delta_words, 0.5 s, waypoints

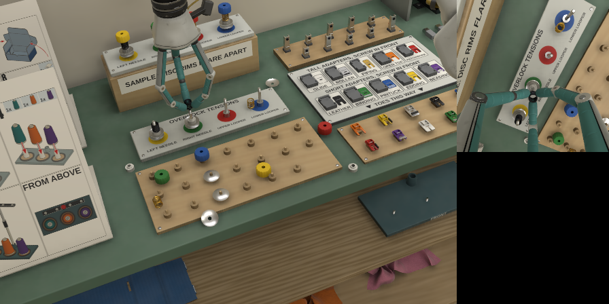R -139 665 822, 0 100 0, 27 0 -96, 11, tips 0 -12 199, 11 6 199, -10 6 199. Base. Camera 732, -6 70 71, 100 9 0

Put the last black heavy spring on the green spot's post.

R down 17 close 11t500504499i494498498m505497498 B500500500
